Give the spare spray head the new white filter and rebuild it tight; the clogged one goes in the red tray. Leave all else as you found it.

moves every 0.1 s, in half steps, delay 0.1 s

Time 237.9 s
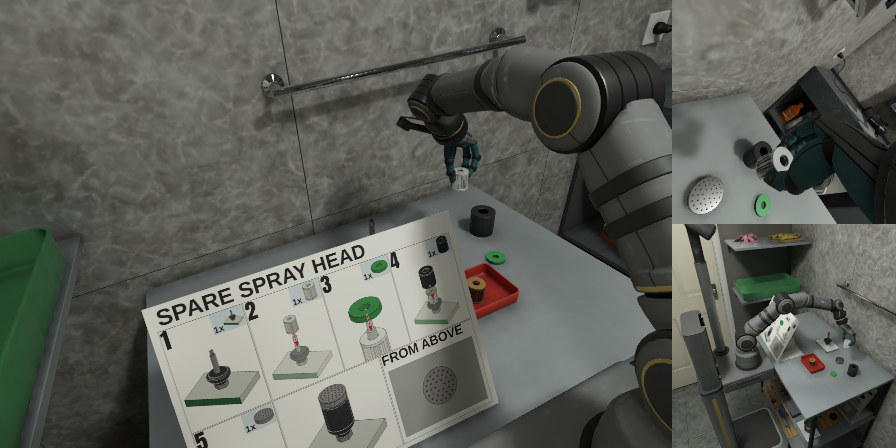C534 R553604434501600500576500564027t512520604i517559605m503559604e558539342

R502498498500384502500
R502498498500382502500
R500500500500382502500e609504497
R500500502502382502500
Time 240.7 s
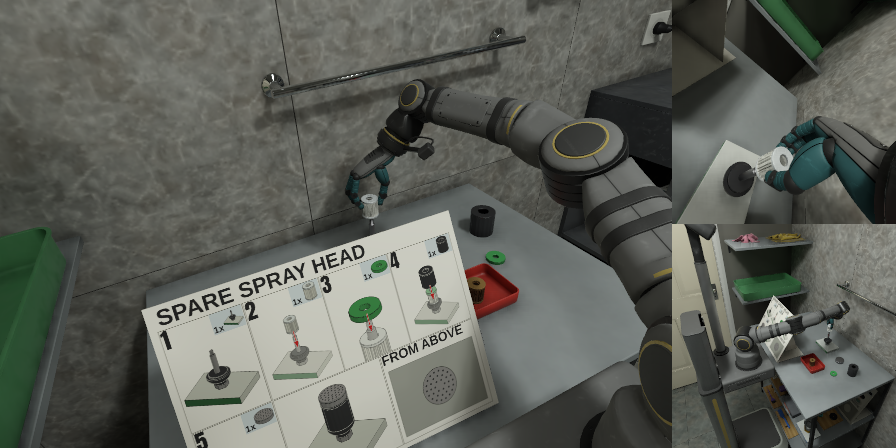C534 R505608420500600500400500491027t512520604i518558605m503559604e568564357

hold
hold
R502508498498500498500
R505518497
R505528497498500498500
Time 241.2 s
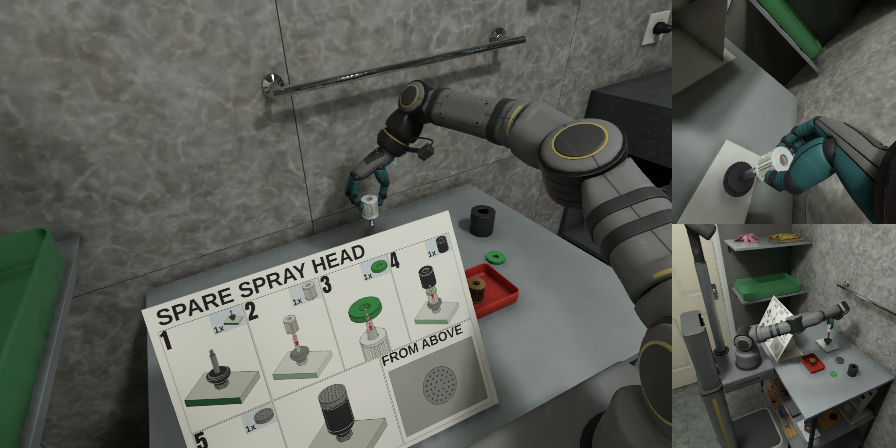C534 R505609420500600499400500491027t512520604i518558605m503559604e568564357

R504534499
R502546498
R502560500
R502562500
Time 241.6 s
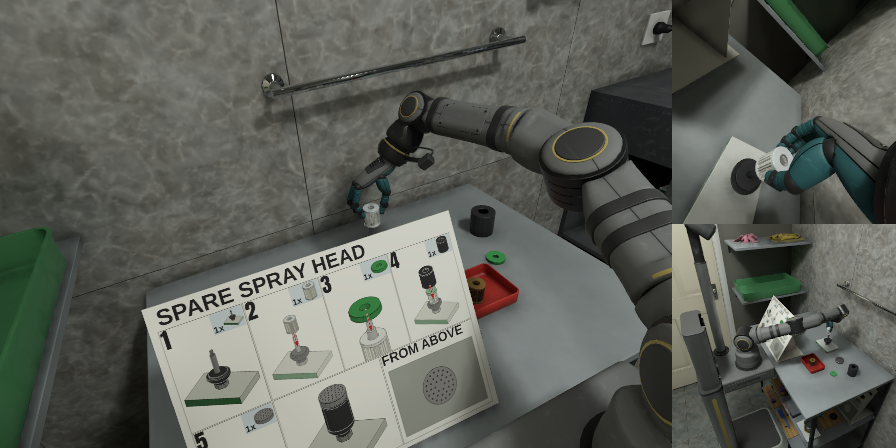C534 R505614419501600499400501491027t512520604i518558605m503559604e569566357

R502556500
R502542500
R502530500
R500516500
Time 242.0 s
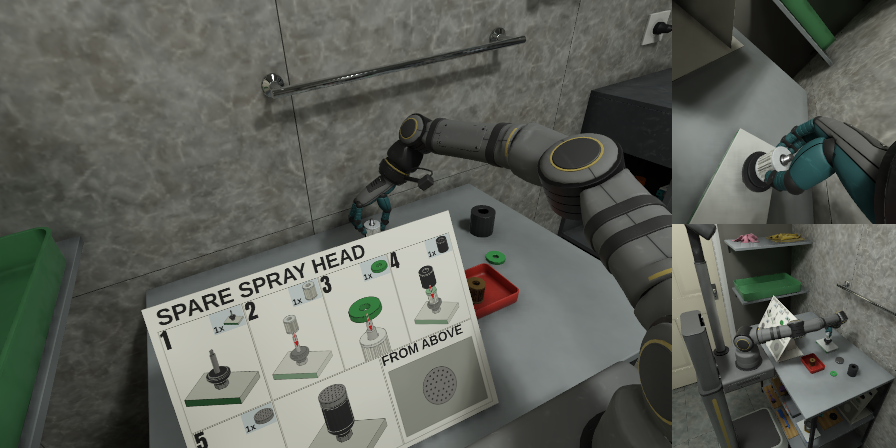C534 R505625419501600499400501491027t512520604i518559605m503559604e570570358

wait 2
R500502500t503516496i499490498m500494498
Rt501505499i500497499m500498499
R502500500t500499500i500501500m500501500
Rt500499500i500501500m500502500
Rt500499500i500502500m500502500
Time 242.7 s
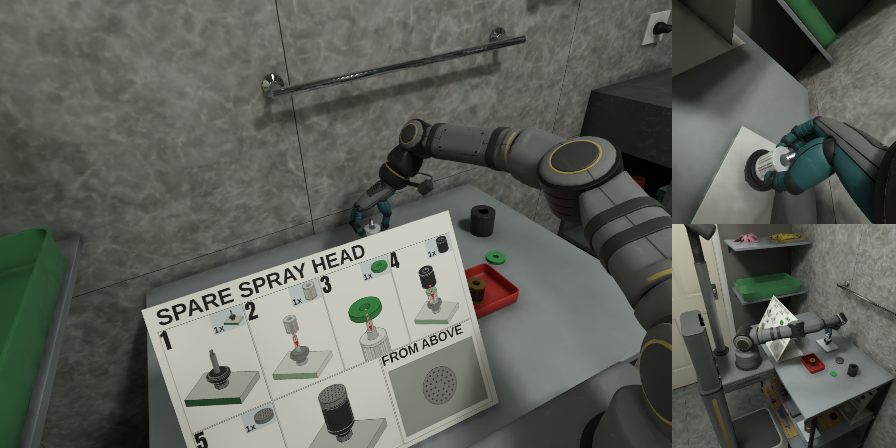C534 R505626419501600499400501491029t512518604i519560605m503560604e570570358

R500496500t500498500i500502500m500502500
R500478500t500493500i500506500m500506500
R500456500t500488500i499512500m500512501
R500438498i499510500m500510501
R504430499t501493500
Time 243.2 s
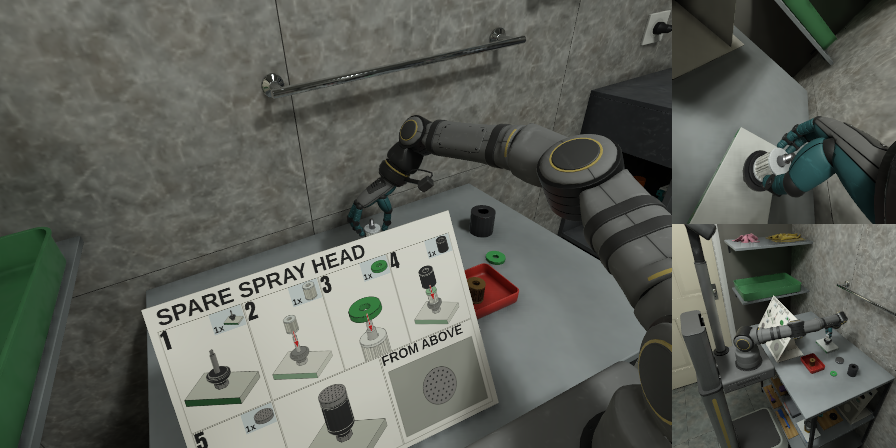C534 R505623419501600499400501491042t512512604i519566605m503567605e570569358

R521438498500504500500
R543450498500506500500
R576464497500510500500e572468486
R601476495500512500500
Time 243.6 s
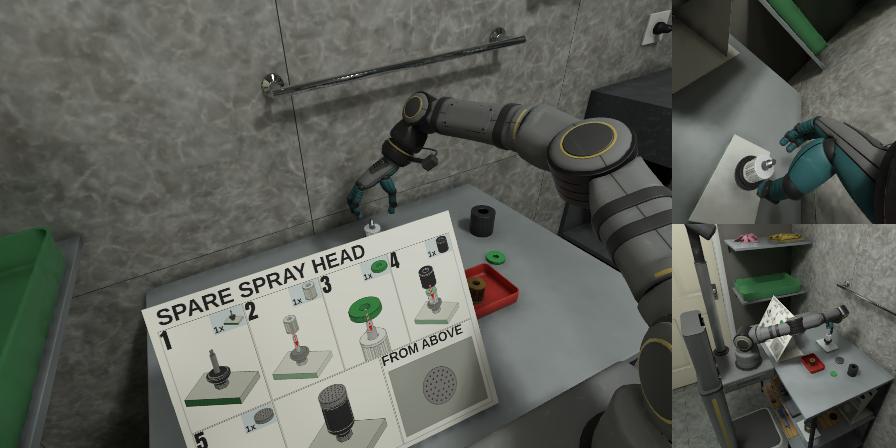C534 R508613419501600499400501492055t513506604i518572605m503573605e572563357

R622488493500512500500
R630498493500512500500
R632510493500514500500
R630518493500514502500
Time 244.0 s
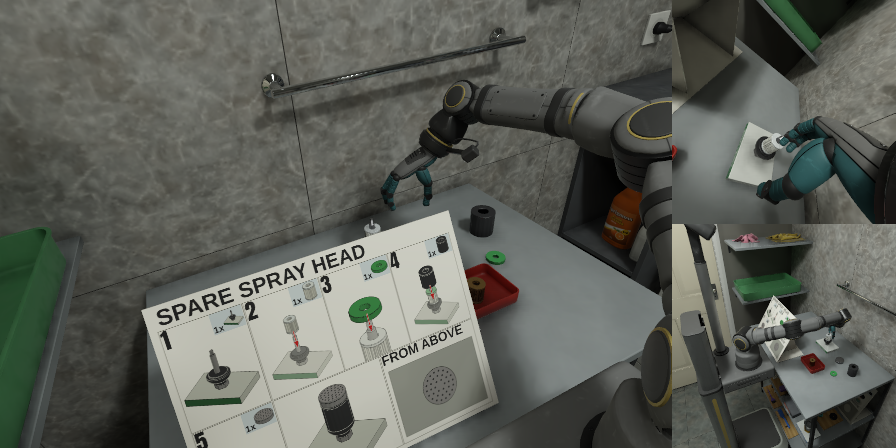C534 R527610418501600500400501500055t513505604i518572605m503573605e588558352

R628530492500514500500
R625540494500514500500
R615550494500514500500
R603558496500514500500e554524474
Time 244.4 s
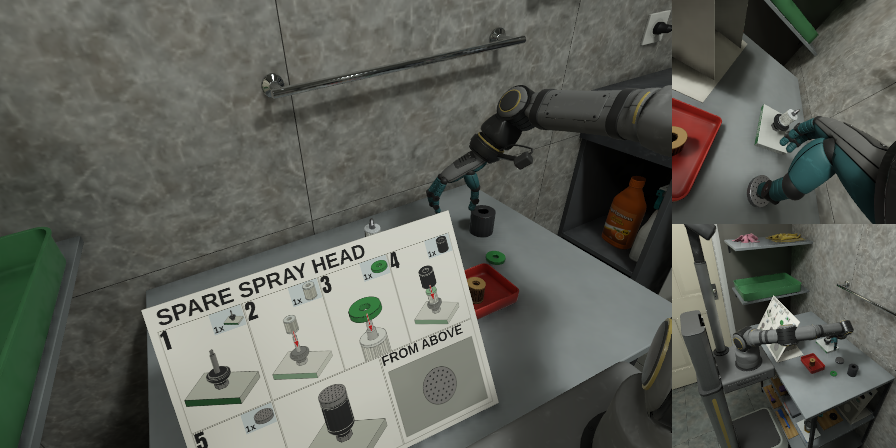C534 R550614417500600500400500508055t513505604i518572605m503573605e602557345

R584566496500512500500e545530480
R570572497500510500500e535534487
R551576498500510500500e526534493
R539578497500510500500e521536496
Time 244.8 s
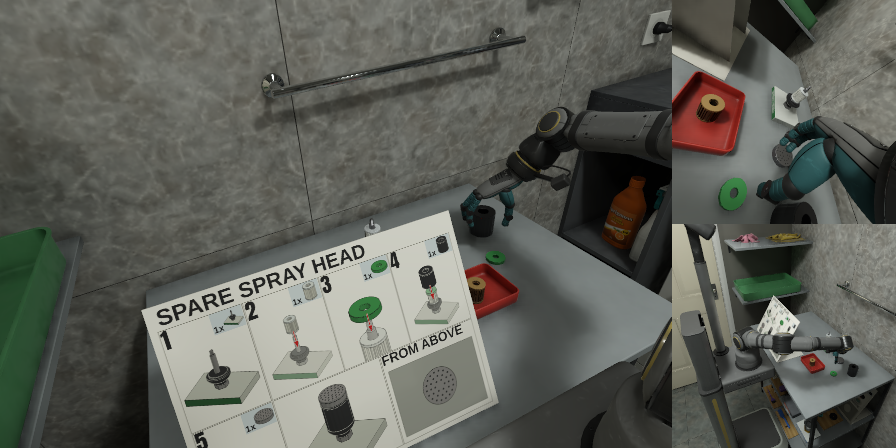C534 R566625416500600500401500516055t513505604i518572605m503573605e611561341

R523570498500508500500
R515558499500506500500
R504536501
R502518500
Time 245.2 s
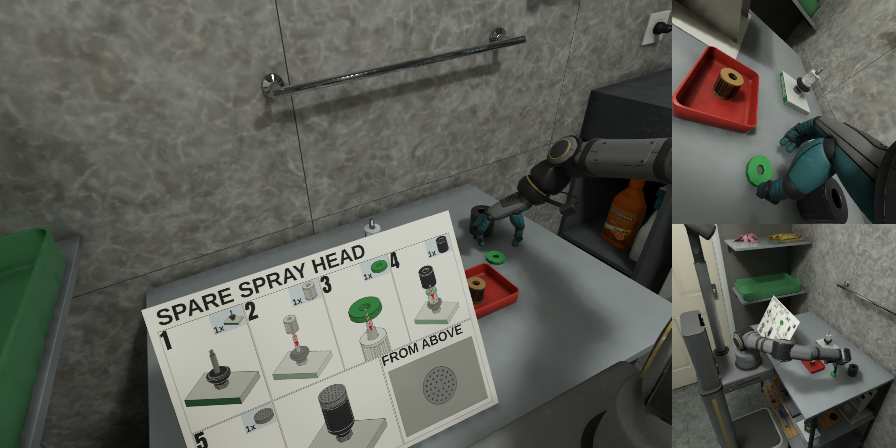C534 R571638415500600500402500521055t513505604i518572605m503573605e614567341

hold
hold
hold
R500512500
R500524500500502498500
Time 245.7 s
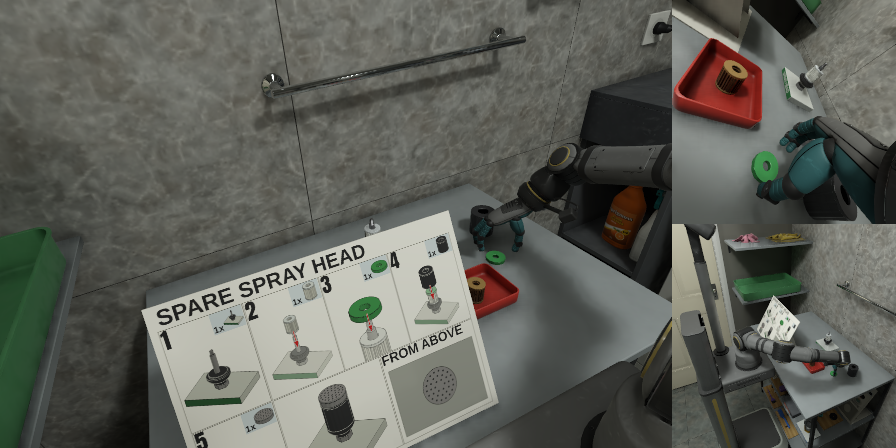C534 R571640415500600500402500522055t513505604i518572605m503573605e614568341

R500532500
R500528500
R500520502
hold
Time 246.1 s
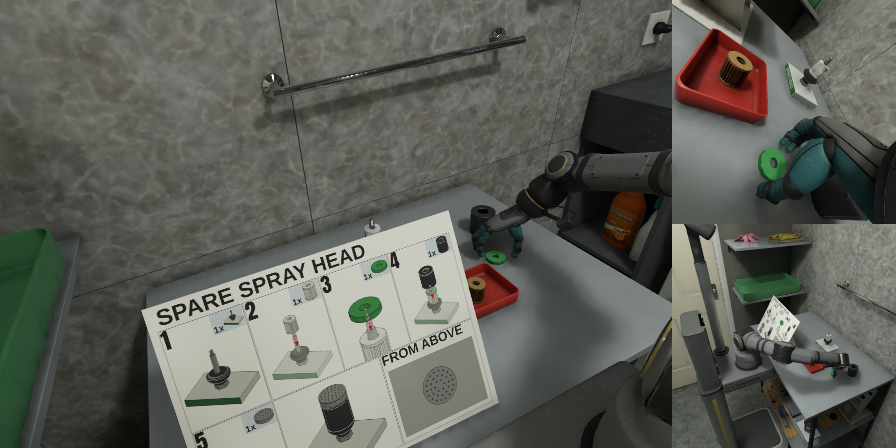C534 R572645415500600500403500522055t513505604i518572605m503573605e614570341

R500504500
hold
hold
R500502500t500507500i500493500m501494500
Rt500512500i500489500m500489500
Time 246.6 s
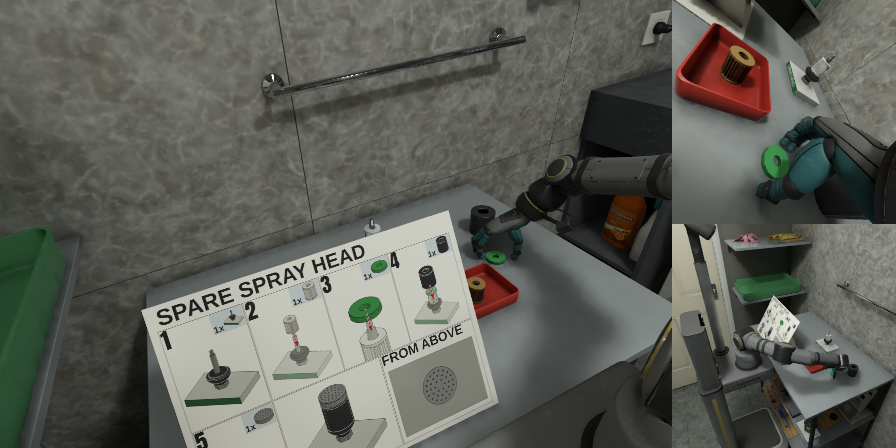C534 R572646416500600500403500522055t513505604i518572605m503573605e614571342

Rt500506500i500496500m500498500
Rt501519497i500489499m500494499
Rt503533490i499479495m500489497
Rt504541482i499472491m501484496
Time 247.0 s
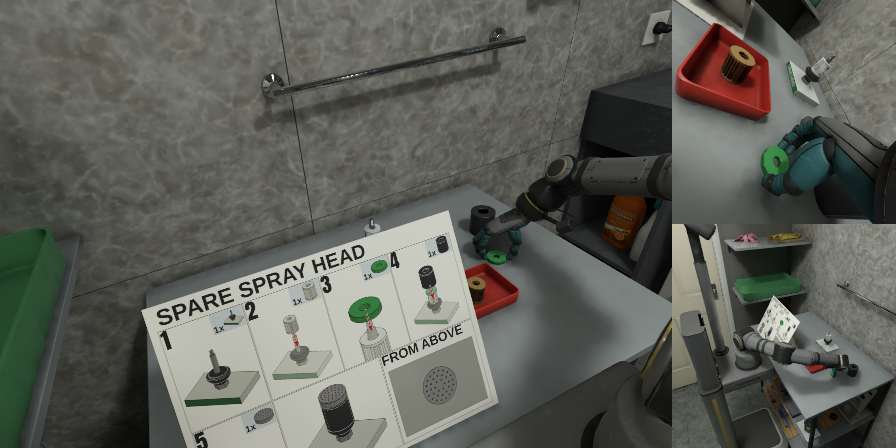C534 R572646416500600500403500522035t513518604i518564605m503566605e614571342

Rt504536483i499472490
R500498500t504535484i499471490m501487496
R498478500500498500500t504531488i500475493m501488497
R496452501500496500500t503525492i501479495m500491498
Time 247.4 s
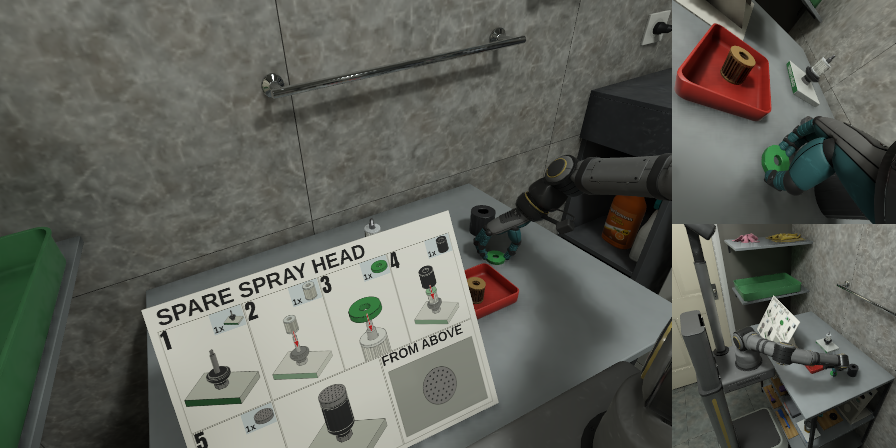C534 R572646415500600500403500522031t513520604i515563605m503563604e614571342

R485428501500492500500t501518495i502485497m501494499
R475416501500490500500t500510498i500490499m500498500
R457414502500488500500t500506499i500493499m501499500
R440416503500488500500t501504499i500495499m501500500
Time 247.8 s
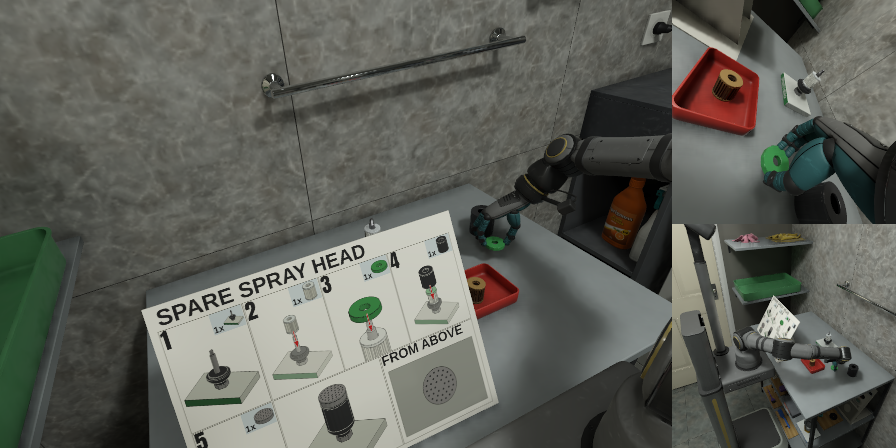C534 R569634416500600500402500518032t512518604i518563605m503563605e613566341

R422422505498486500500t501503499i499496499
R407428506498486500500
R391436507500484502500t501508499i499494499m500499500e447486530
R378444507500484502500t502514497i500490498m500497499e438494535
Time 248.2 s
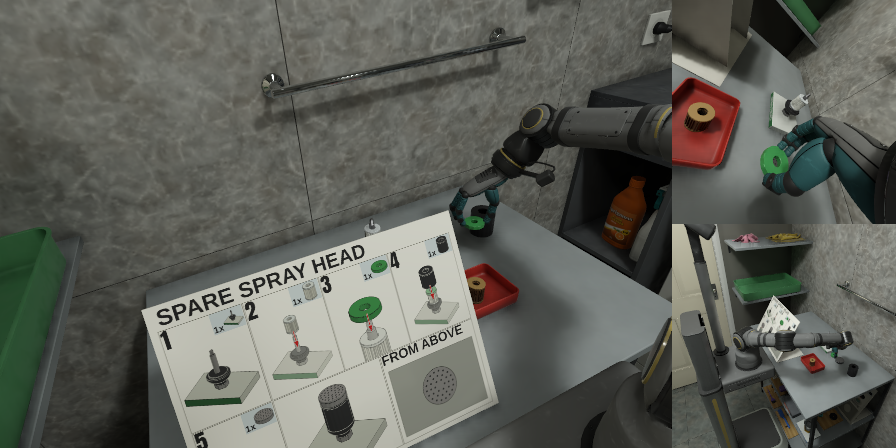C534 R555621416501600500400501510034t513516604i518563605m504563605e607559344

R368454509500484502500t502521495i500486497m500495499e427500539
R364464508500484500500t502520495e414504542
R360474507500484500500t502518496i499486497m500495499e406510541
R360482507500484500500t503519495i498485497m500494499e397520537
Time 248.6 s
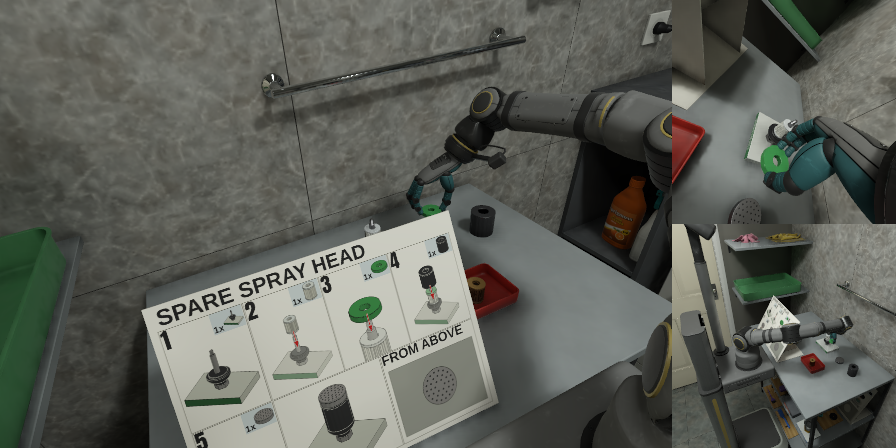C534 R533613418500600500400500500032t512518604i519563605m504563605e594559350

R366490506502484500500t503520495
R382498508502486500500
R413508505502490500500t502517496i500487497m500496499
R446516504500494500500t502514497i500489498m500497499
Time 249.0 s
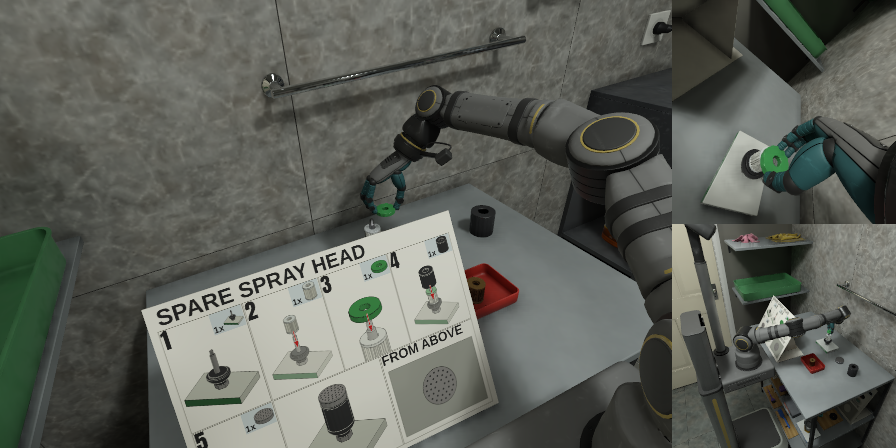C534 R510612420500600500400500490032t513518604i517563605m503562605e576563356

R473514501t501512497i500491498m500498499
R490508500t501510498i499492498
Rt501509499i499492499m500499500
Rt501511498i499490499m500498500
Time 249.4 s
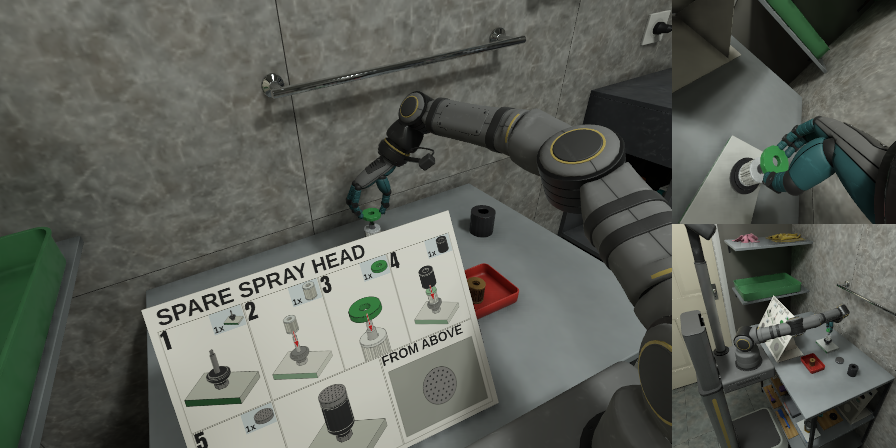C534 R505614420501600500401500489033t513517604i518563605m503562605e568566358

Rt502516497i500488498m500497500
Rm501496499
Rt501513497i500490498m501498499
R502500500t501508499i499493499m500499500
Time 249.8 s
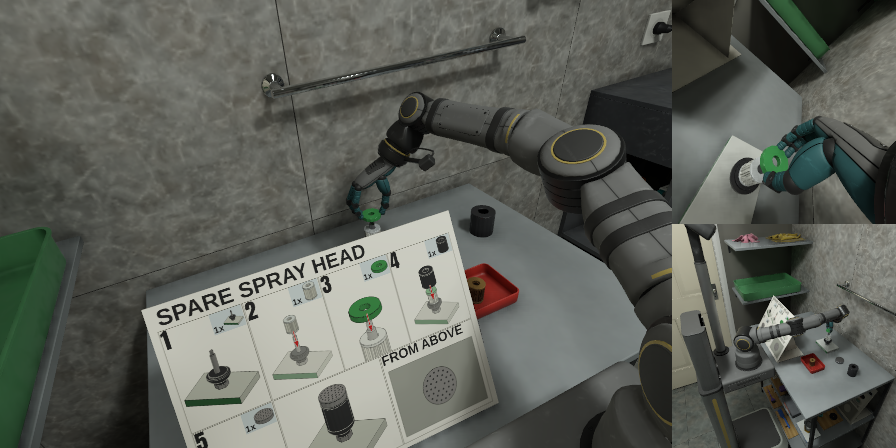C534 R505614420500600500401500489032t513518605i518563606m503562605e568566358

R502510502500498502500t501506499i499494499
R504520503499498504500t501505499i499495499m500499500
R504530503t501504499m501500500
R502532502i499496499
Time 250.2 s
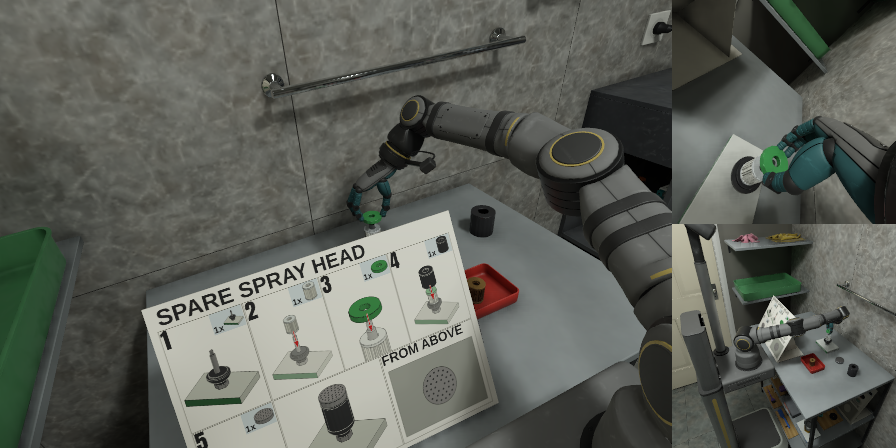C534 R505616420499600499401499488034t513516605i518563606m503563605e568567358

R502530500t501508499i500494499
R500526500t501513498i500491498m500498499
Rt501518496i500486497m500495498
Rt502519495m500494498
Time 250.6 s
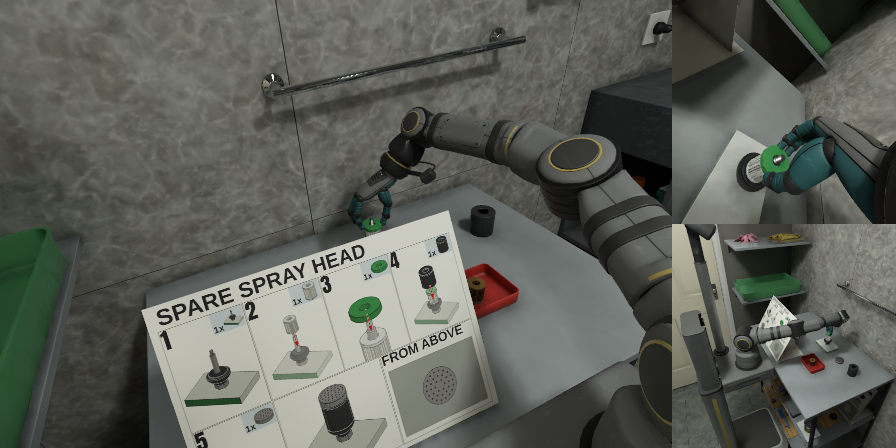C534 R505621420499600499401499488033t513518604i518563605m504563605e569569358

Rt502518496i499485497
Rt502516496i499486497
Rt502515496i499488497m500496499
Rt502514497
Rt501510498i499492498m500497499
Rt500503500i500497500m500499500
Rt500499500i500501500m500501500
Rt500499500i500501500m500501500
Rt500498500i500502500m500502500
Rt500498500i500502500m500503500
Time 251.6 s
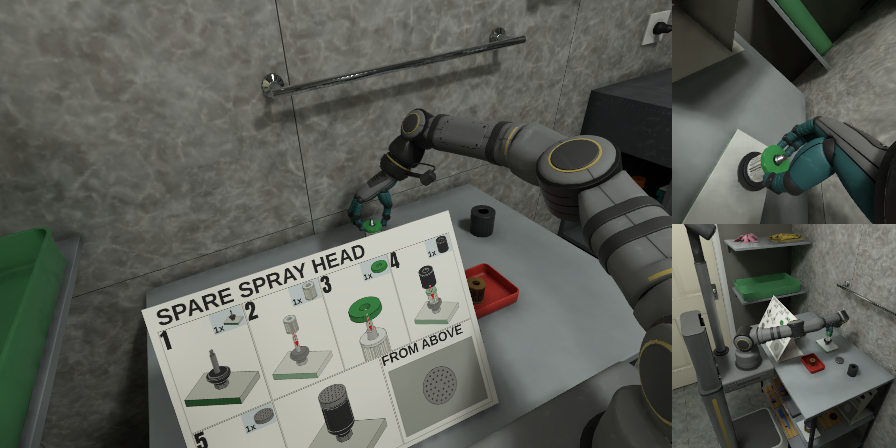C534 R505622420499600499401499488036t513516604i518565605m503564605e569570358

Rt500493500i500505500m500506500
Rt500489500i500510500m500511500
Rt500484500i500514500m500515500
Rm500511500
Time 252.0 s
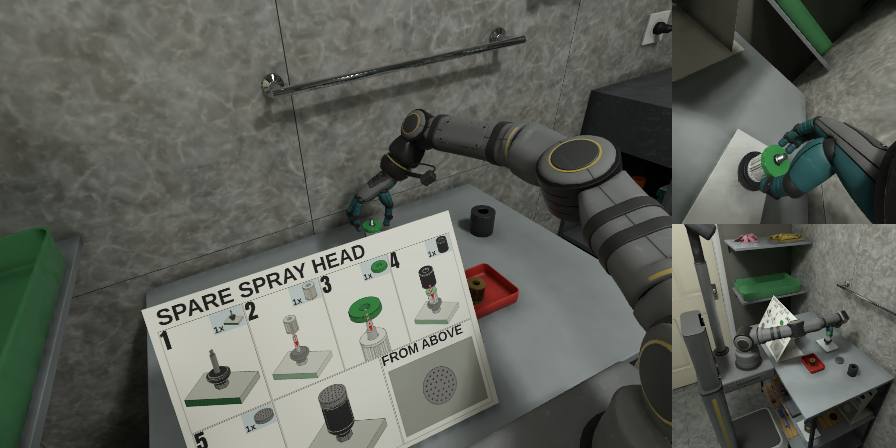C534 R505622420499600499401499488051t513508605i518572605m503572605e569570358

hold
hold
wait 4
R502494500
R502478500
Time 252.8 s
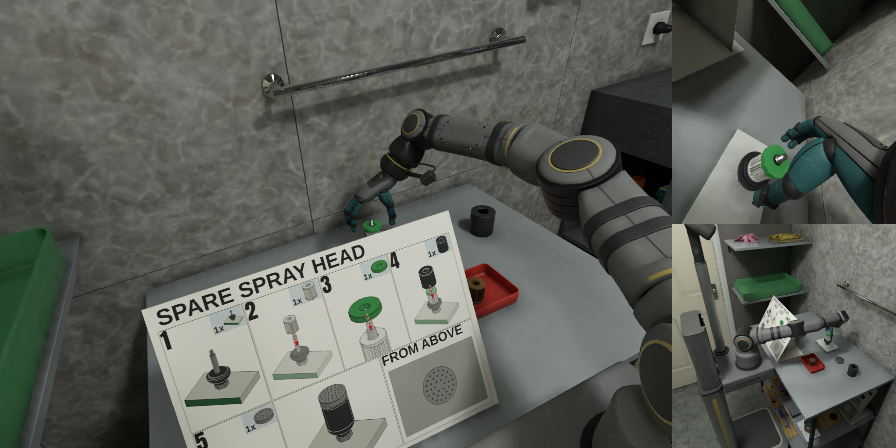C534 R505622420499600499401499488070t513498604i518581605m503581605e569570358

R502458500
R510448502504502501500
R521448506506504499500
R548456514512508500500
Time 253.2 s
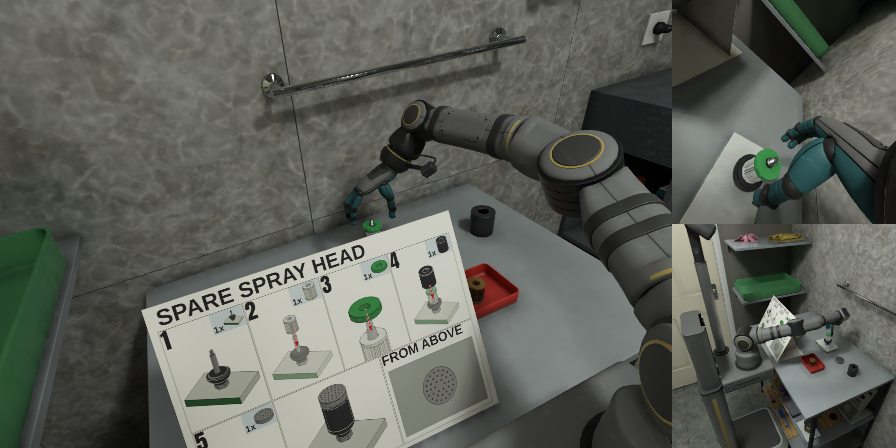C534 R506616420499600500401499488070t513498604i518581605m503581605e569567358

R573464522516510499500
R598476529523514498500
R614484534525516499500e591470473
R621494538527516499500e591480471
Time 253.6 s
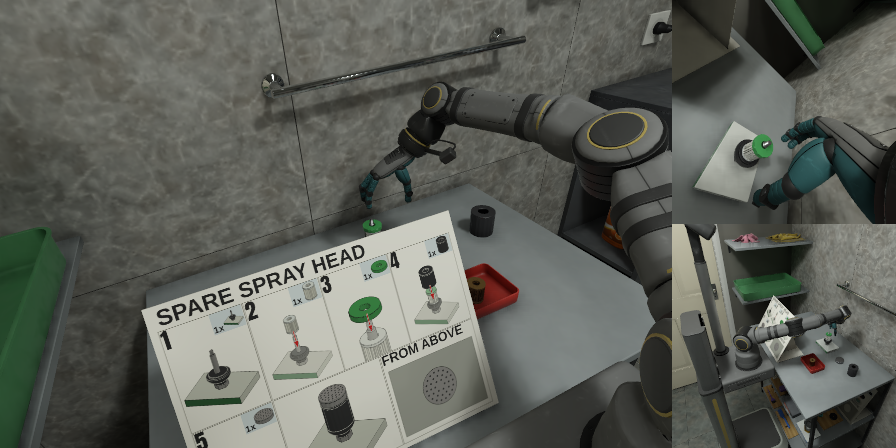C534 R517610424499600509400500494070t513498604i518581605m503581605e579560355

R623500538527514499500
R623508538527514497500
R621516538527516497500
R621524538527516497500
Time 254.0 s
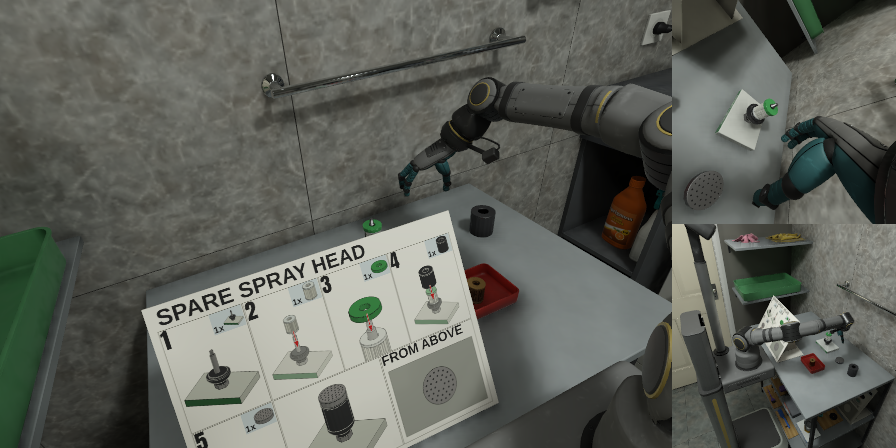C534 R538609431502597525400501503070t513498604i518581605m503581605e594557350

R617532537527516497500
R609542536527514499500
R596550531525514499500
R577556525523512498500
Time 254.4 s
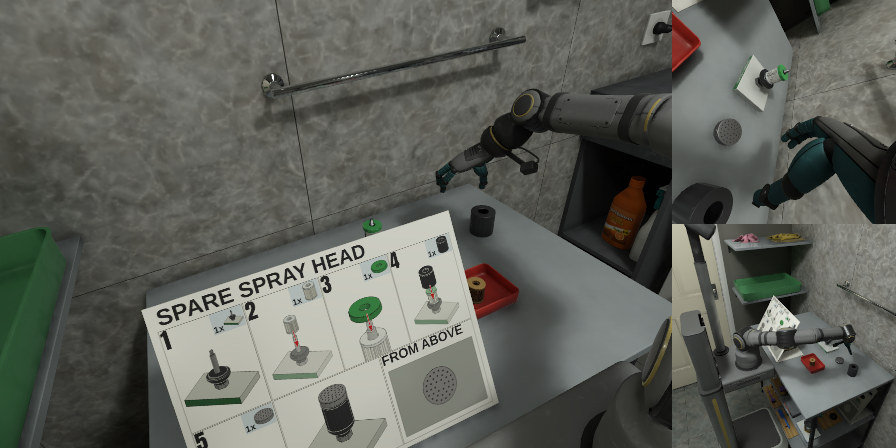C534 R558614438506591540401501513070t513498604i518581605m503581605e605559345

R558560517519512498500
R537556511515510499500
R521550506513508498500
R507532503
